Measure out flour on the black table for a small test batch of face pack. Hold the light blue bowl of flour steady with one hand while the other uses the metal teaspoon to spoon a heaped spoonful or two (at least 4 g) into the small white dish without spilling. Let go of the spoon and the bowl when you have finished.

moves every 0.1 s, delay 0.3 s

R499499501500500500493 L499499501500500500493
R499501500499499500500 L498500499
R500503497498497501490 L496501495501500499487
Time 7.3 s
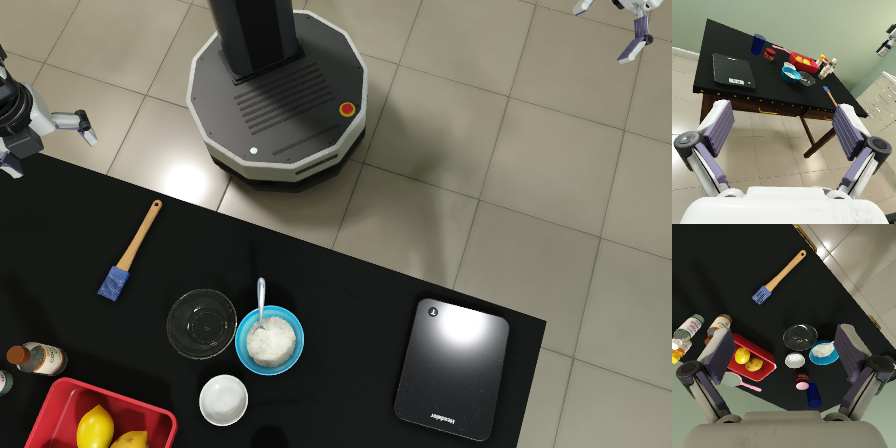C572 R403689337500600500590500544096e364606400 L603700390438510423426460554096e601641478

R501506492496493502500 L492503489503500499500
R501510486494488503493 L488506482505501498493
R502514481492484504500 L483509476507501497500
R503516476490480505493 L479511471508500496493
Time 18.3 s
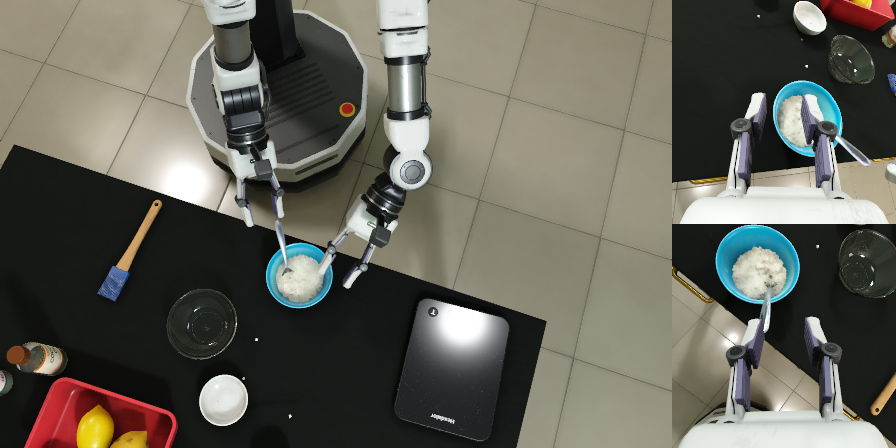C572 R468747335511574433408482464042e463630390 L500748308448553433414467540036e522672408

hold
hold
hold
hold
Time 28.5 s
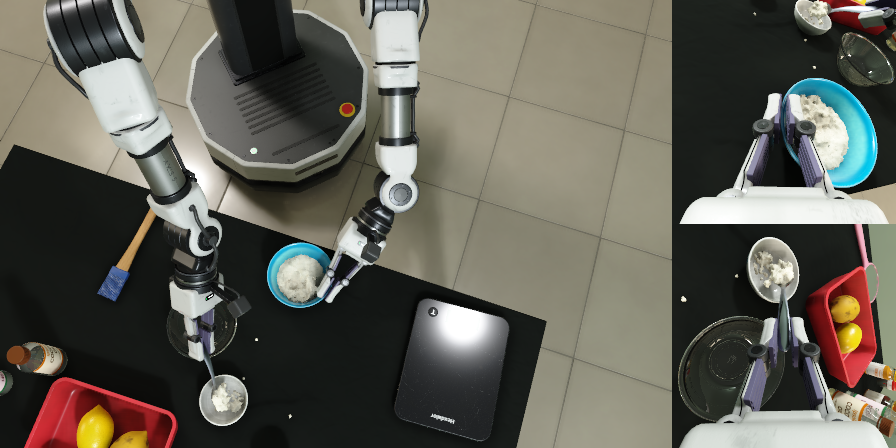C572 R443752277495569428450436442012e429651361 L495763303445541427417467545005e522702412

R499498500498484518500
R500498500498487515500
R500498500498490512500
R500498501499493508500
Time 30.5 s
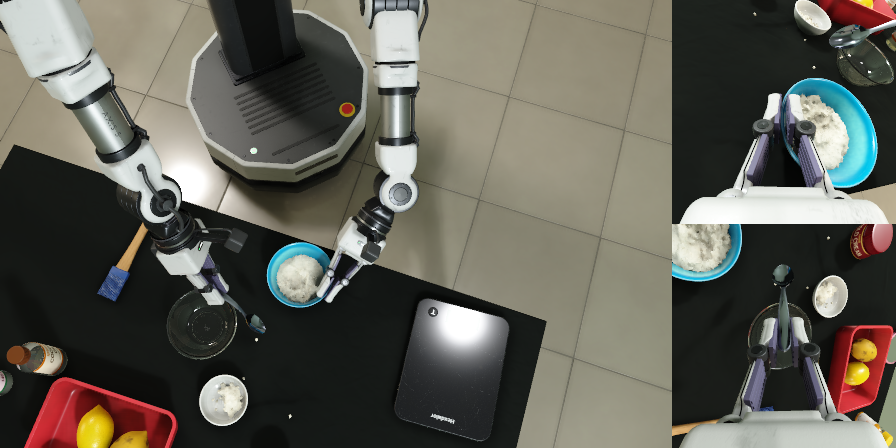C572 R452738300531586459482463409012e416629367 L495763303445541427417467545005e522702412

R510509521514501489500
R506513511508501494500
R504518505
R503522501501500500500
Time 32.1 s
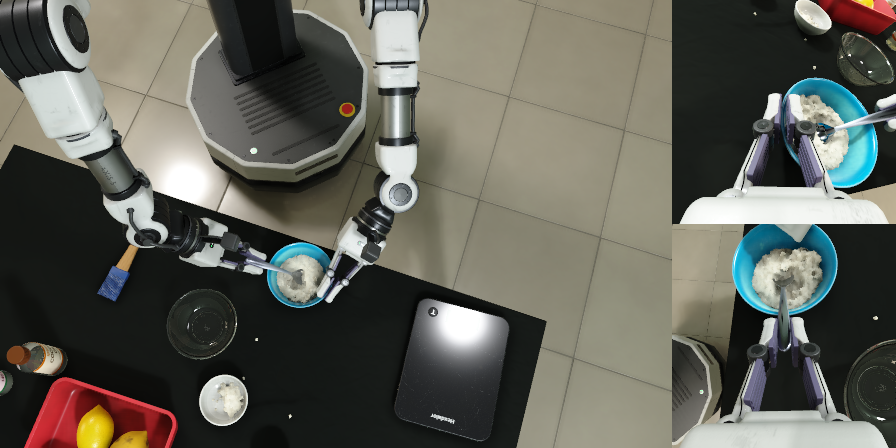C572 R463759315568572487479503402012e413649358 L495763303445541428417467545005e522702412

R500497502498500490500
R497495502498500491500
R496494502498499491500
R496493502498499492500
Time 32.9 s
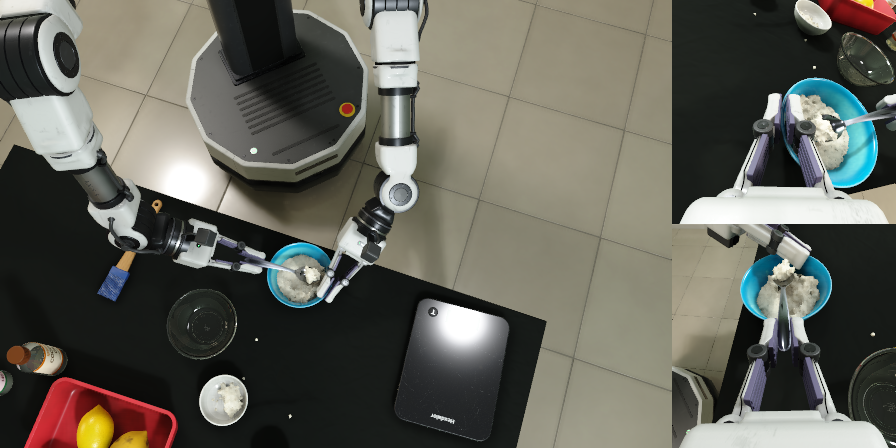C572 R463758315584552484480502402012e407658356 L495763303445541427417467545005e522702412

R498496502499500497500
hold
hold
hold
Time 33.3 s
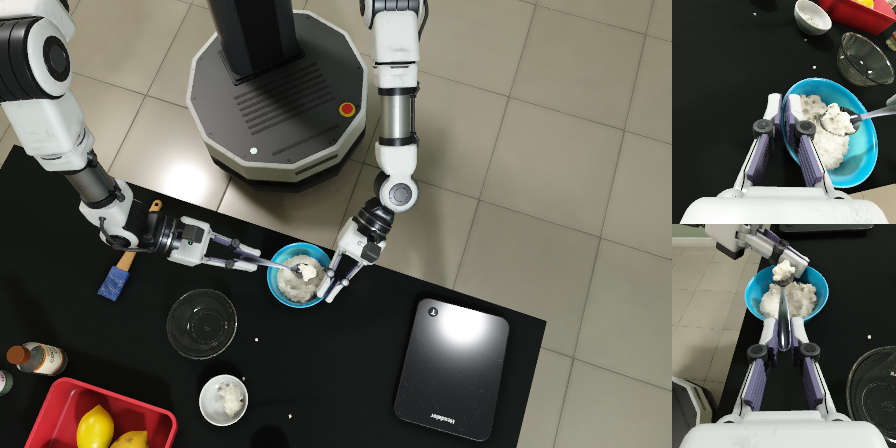C572 R461755315588544483480502402012e403659356 L495763303445541427417467545005e522702412

hold
hold
hold
hold
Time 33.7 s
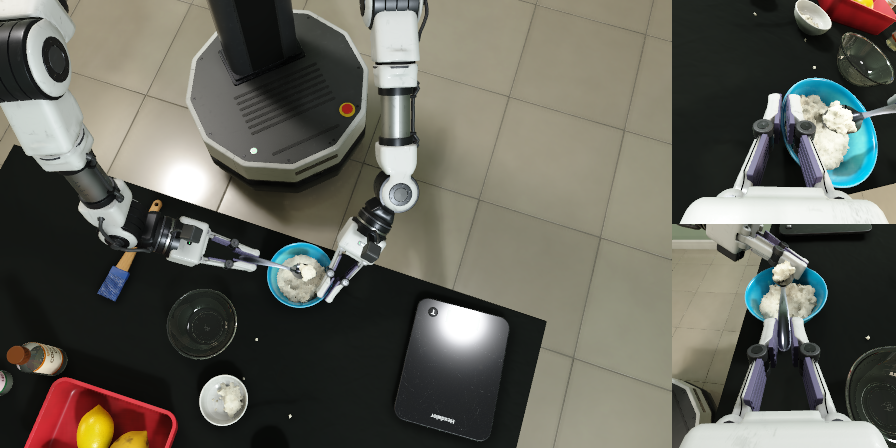C572 R461755315589543483480502402012e403659356 L495763303445541427417467545005e522702412

hold
R499498500500501500500
R497498497501503500500
R494497494501506500500
R491497490501508500500
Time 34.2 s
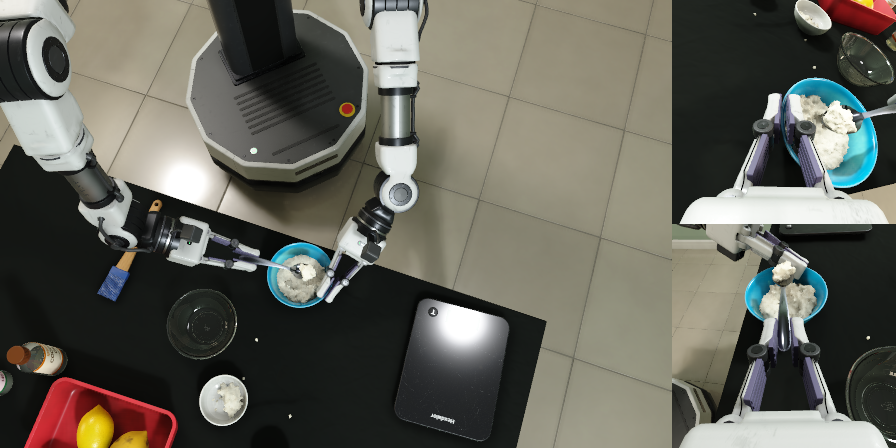C572 R461755315589543483480502402012e403659356 L495763303445541427417467545005e522702412

R488497487502510501500
R487496484502511501500
R487496483502512501500
R486496482501513501500
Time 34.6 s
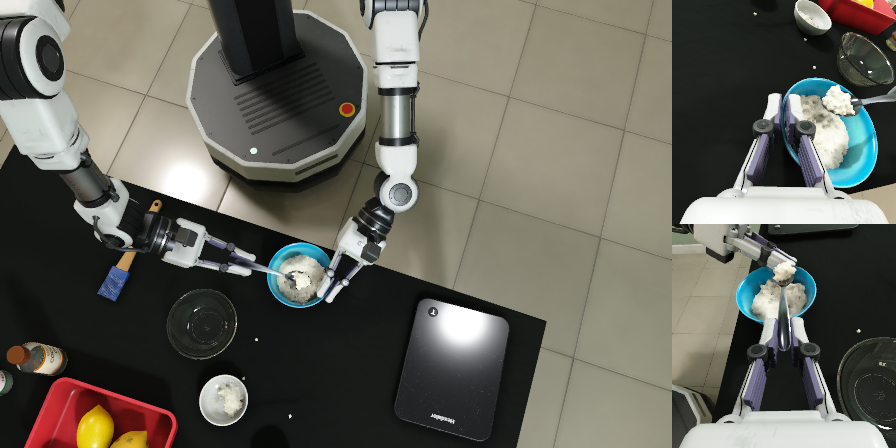C572 R458755313587543477472504404012e401658356 L495763303445541427417467545005e522702412

R486496481501512502500
R487496481501512502500
R487498480501511502500
R486499478500511502500
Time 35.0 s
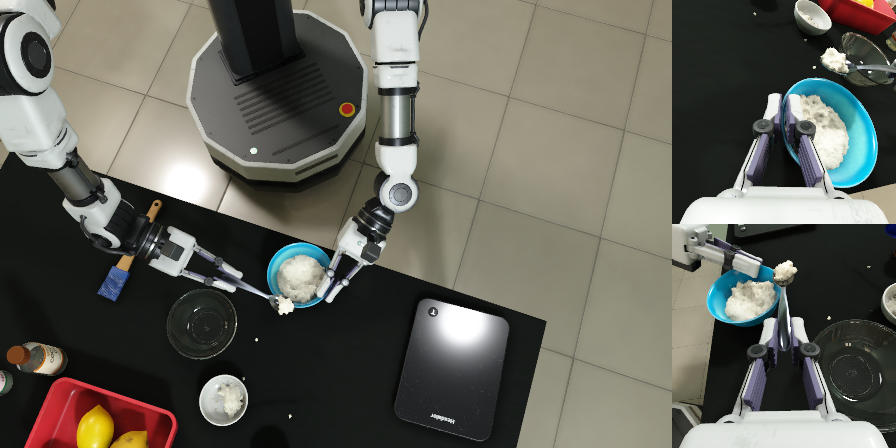C572 R453754305582545464457506410012e398657356 L495763303445541427417467545005e522702412

R484501474500511503500
R483503472499512504500
R483504472499512505500
R485505473499511505500
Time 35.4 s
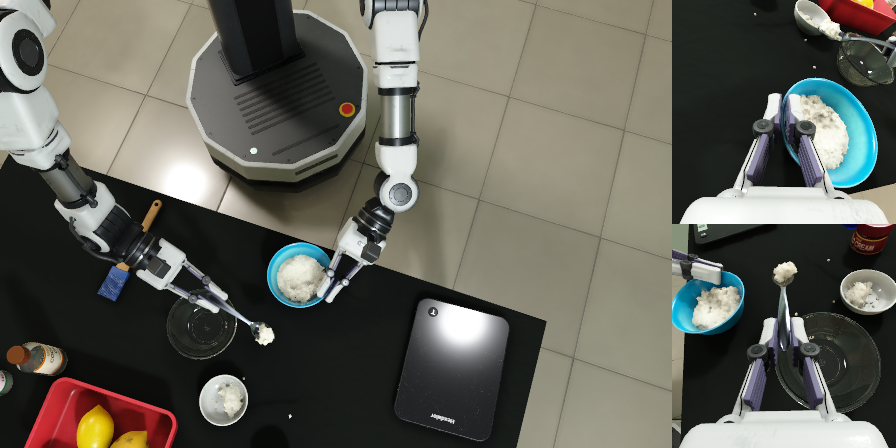C572 R447753296574548452443506418012e396656356 L495763303445541427417467545005e522702412

R487505476500511504500
R490505481500510502500
R495504488501510500500
R500503495503510497500
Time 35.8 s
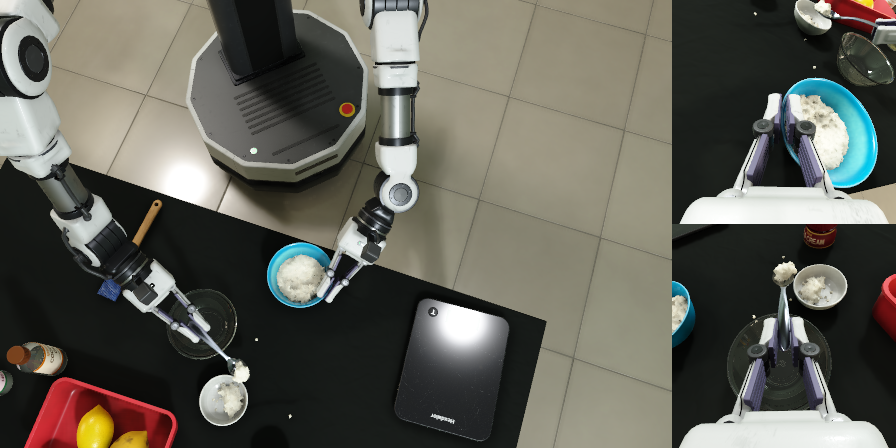C572 R439755284562552441431502428012e397659356 L495763303445541427417467545005e522702412

R505501501506512492500
R508501504510514488500
R510500506513517484500
R511498507515519481500
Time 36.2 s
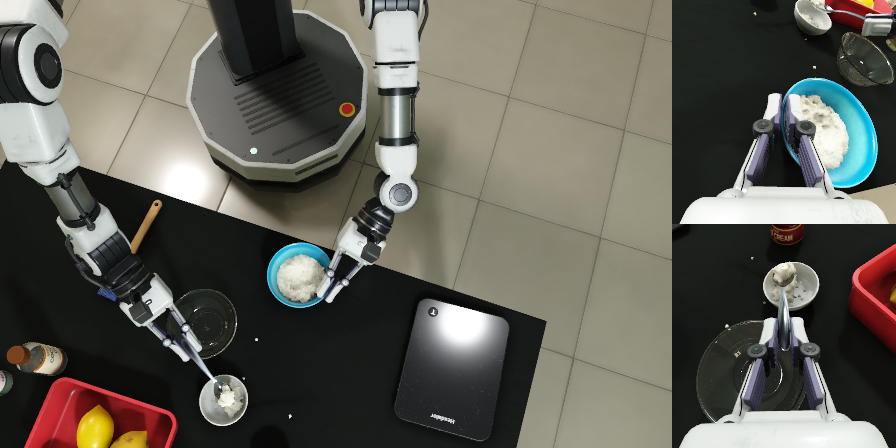C572 R437757278554553434421504439012e400661355 L495763303445541427417467545005e522702412

R511497506515520479500
R512497505516520478500
R512497505515520477500
R510496504514520478500
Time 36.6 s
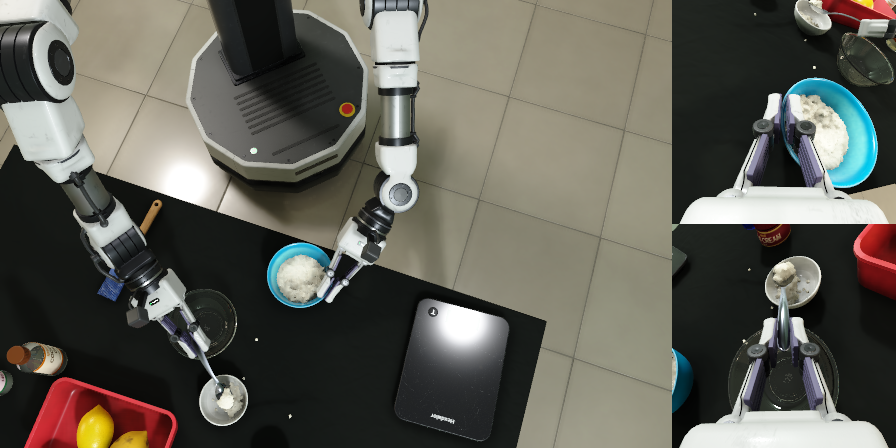C572 R440758279549553431413532462012e405660355 L495763303445541427417467545005e522702412

R509496503513518480500
R507496502511516481500
R506497501510516480500
R505497501509516479500
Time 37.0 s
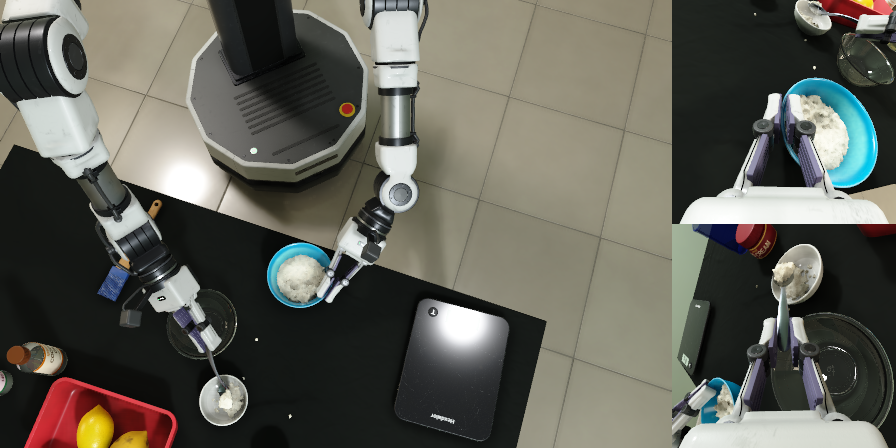C572 R445757280546553429423563497012e409658356 L495763303445541427417467545005e522702412

R505497501508516479500
R504497502508515479500
R503498502507513481500
R502498501505511484500
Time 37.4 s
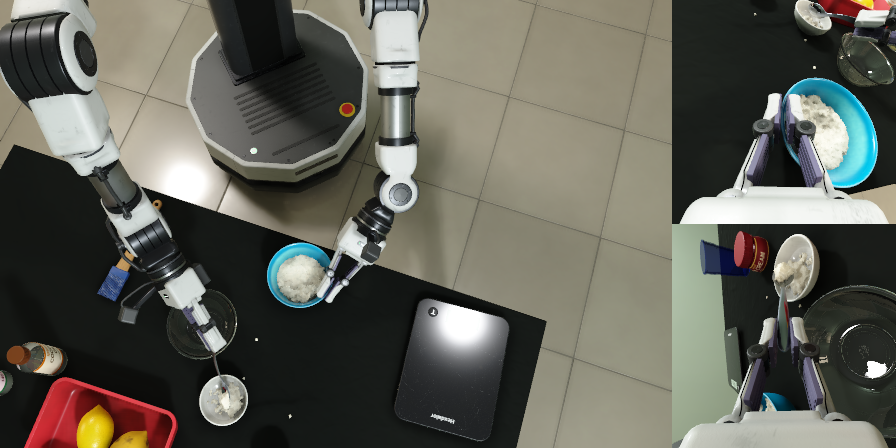C572 R447756280544551426447581524012e413658356 L495763303445541427417467545005e522702412

R502498501504508488500
R501498501502505491500
hold
R500499501500501499500
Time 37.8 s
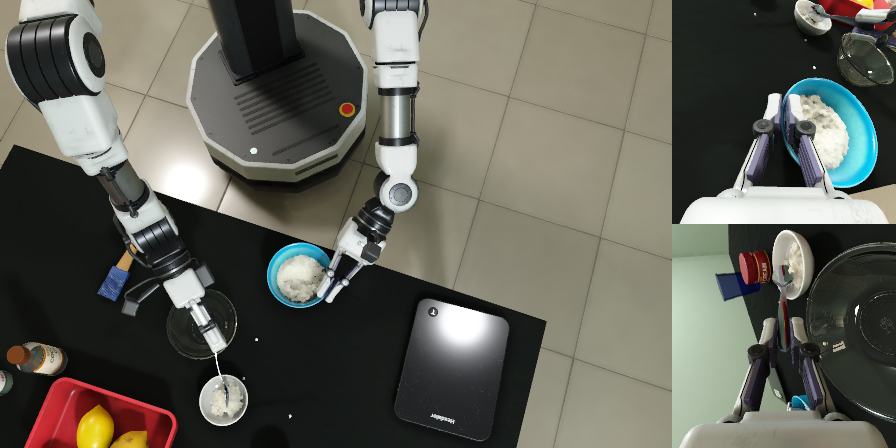C572 R448756280543546422477589540012e415659356 L495763303445541427417467545005e522702412

hold
R501498501500500500500
hold
hold
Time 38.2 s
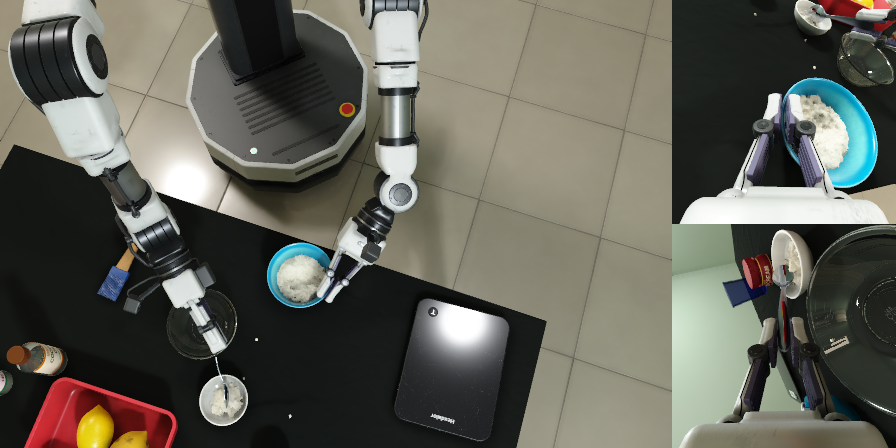C572 R449756280543544421486589543012e415660356 L495763303445541427417467545005e522702412

hold
hold
hold
R504493509500498503500
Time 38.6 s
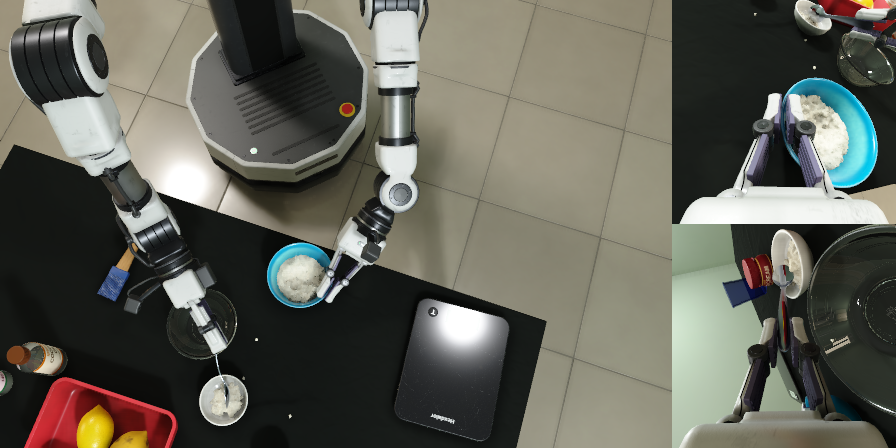C572 R449756280543545421486589543012e415660356 L495763303445541427417467545005e522702412

R508486518499496507500
R514479529498492512500
R519476538497489517500
R522478543497486521500
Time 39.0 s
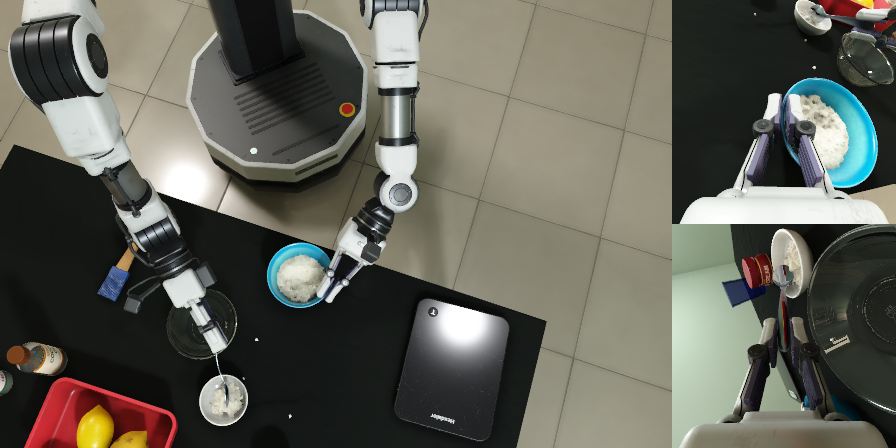C572 R449755281543545422485589543012e415659356 L495763303445541428417467545005e522702412

R523483545496483523500
R523490548495480526500
R524496550494477528500
R525500553492473532500
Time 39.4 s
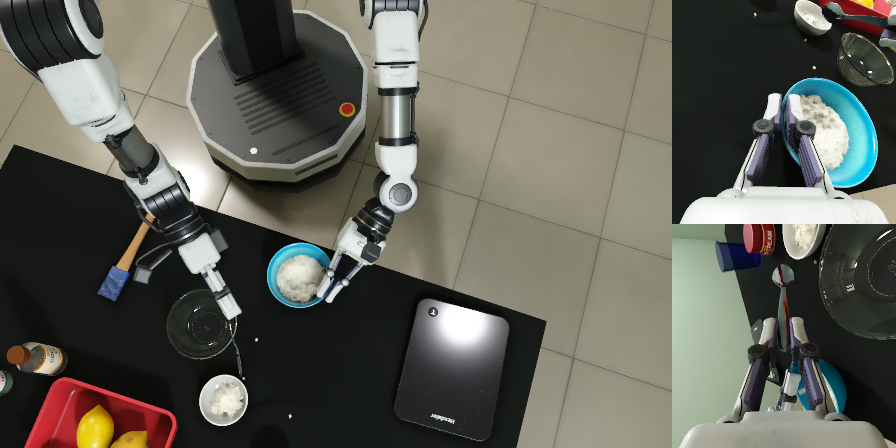C572 R456746295542552426459584536012e419644361 L495763303445541427417467545005e522702412

R525501553491471534500
R523503551490471534500
R520504546490472531500
R514505532492479522500
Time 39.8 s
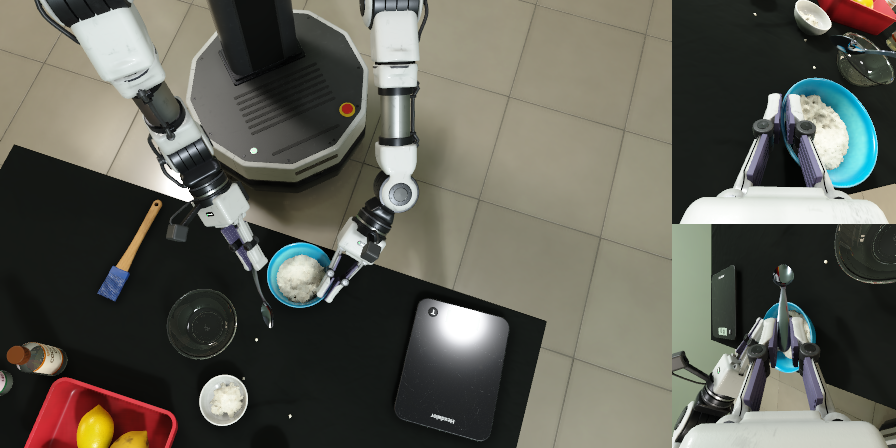C572 R466744315541563434422561510012e433633369 L495763303445541427417467545005e522702412

R508507517495488513500
R503511505497495506500
R501514500498498502500
R501516499
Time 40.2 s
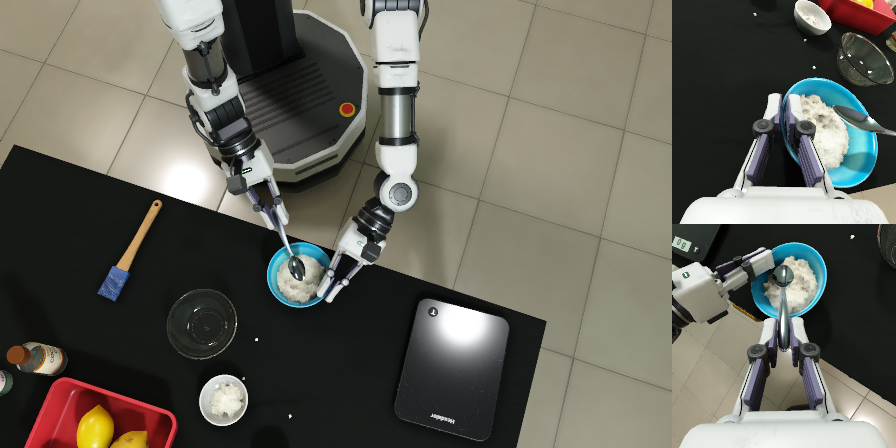C572 R474746333535571439407522472012e453630381 L495763303445541427417467545005e522702412

R501517499498500499500
R502516498498500498500
R502515498498500498500
R501512499498500498500
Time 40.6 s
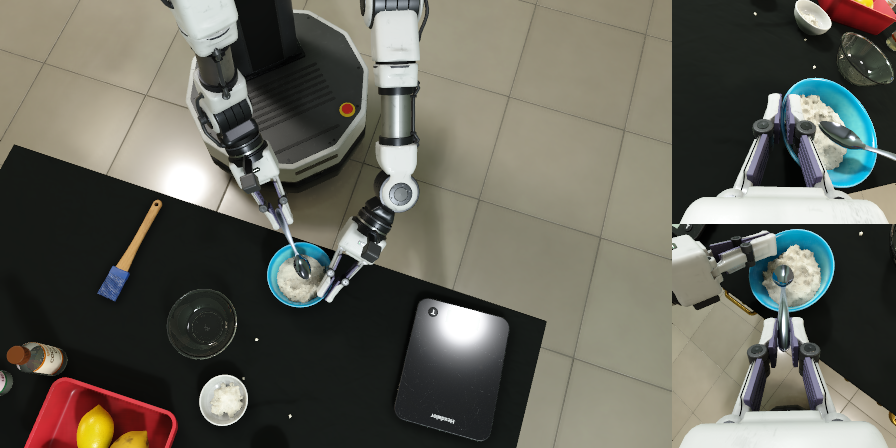C572 R475752334535571439407517467012e456635380 L495763303445541427417467545005e522702412

R500508500
hold
hold
hold
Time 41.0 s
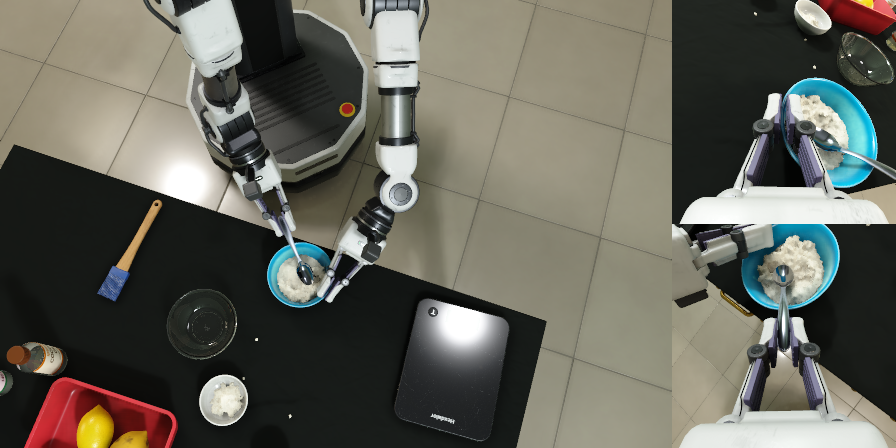C572 R476758332536569437408518466012e456642377 L496763303445541427417467545005e522702412

hold
hold
hold
hold
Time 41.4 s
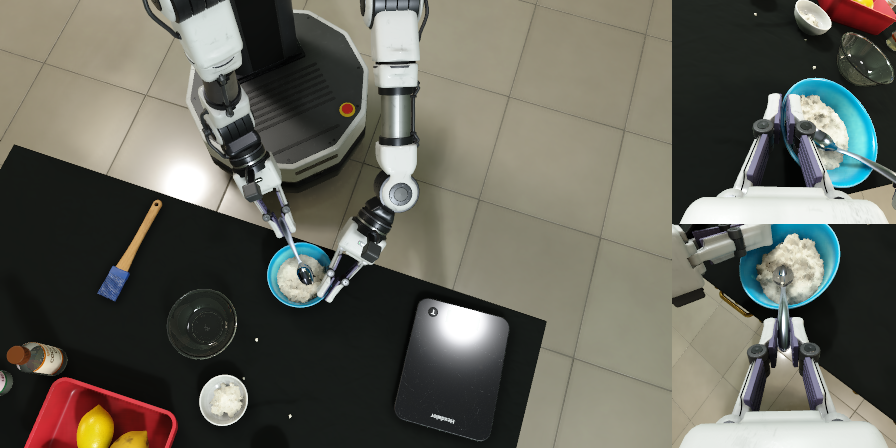C572 R476759332537568437408518466012e456644376 L496763303445541427417467545005e522702412

hold
hold
hold
hold
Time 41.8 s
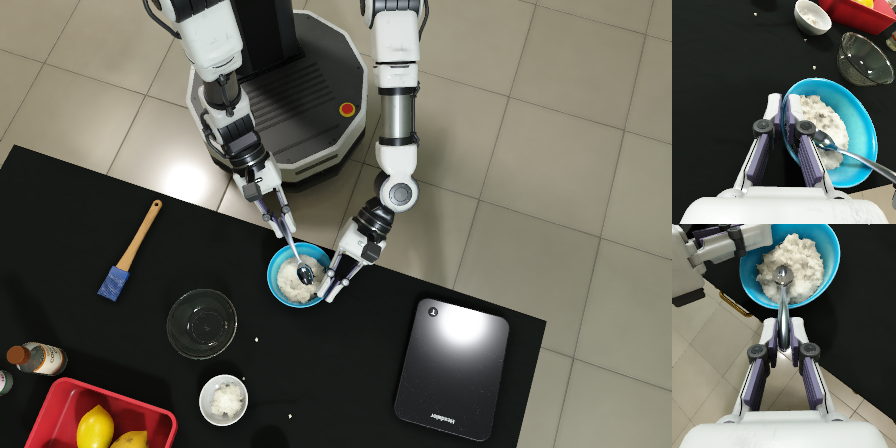C572 R476759332537568437408518466012e456644376 L496763303445541427417467545005e522702412

hold
R500500501
hold
hold
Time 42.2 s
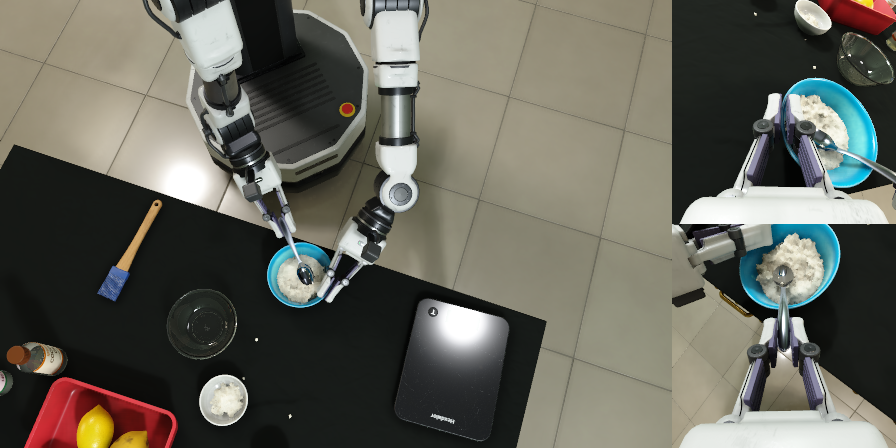C572 R476759332537568437408518466012e456644376 L496763303445541427417467545005e522702412

hold
hold
hold
hold
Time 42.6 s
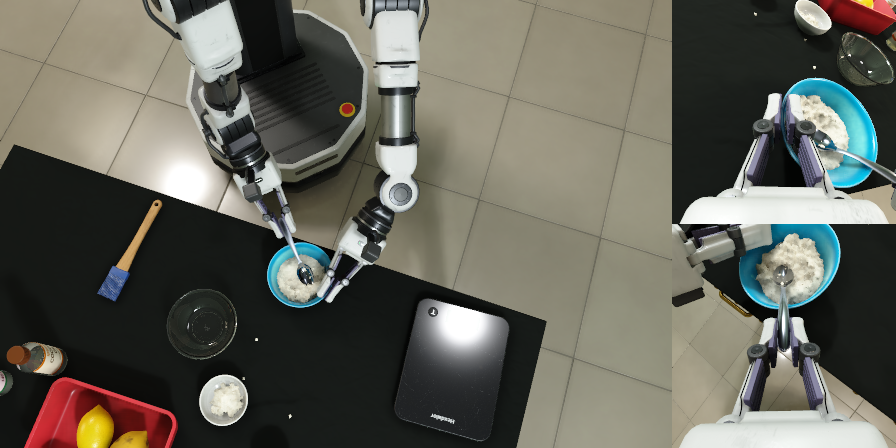C572 R476759332537568437408518466012e456644376 L495763303445541427417467545005e522702412

hold
hold
hold
hold
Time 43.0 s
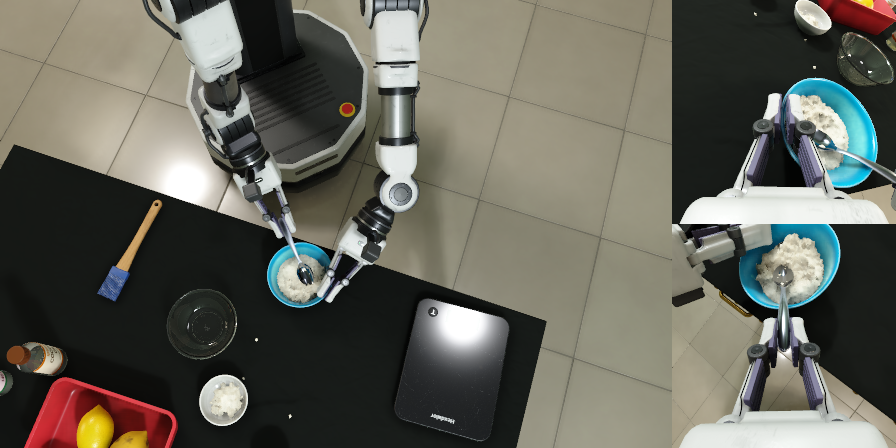C572 R476759332537568437408518466012e456644376 L495763303445541427417467545005e522702412

hold
hold
hold
hold
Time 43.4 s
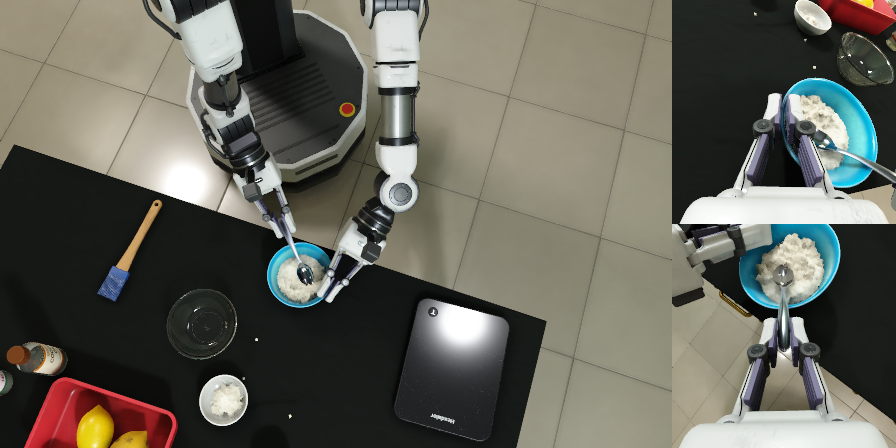C572 R476759332537568437408518466012e456644376 L495763303445541427417467545005e522702412

hold
hold
hold
hold
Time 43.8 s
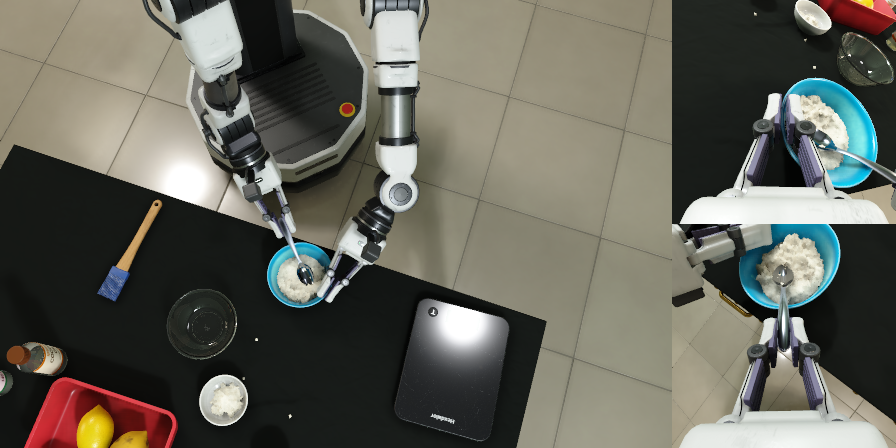C572 R476759332537568437408518466012e456644376 L495763303445541427417467545005e522702412

hold
hold
hold
hold
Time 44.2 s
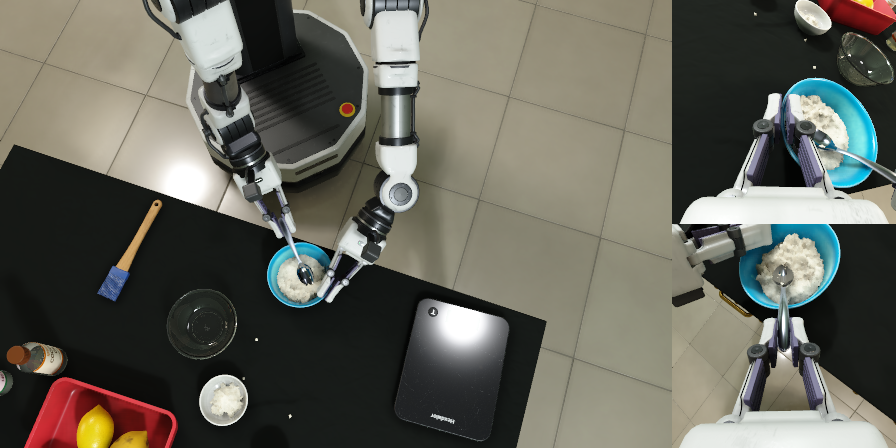C572 R476759332537568437408518466012e456644376 L495763303445541427417467545005e522702412

hold
hold
hold
hold
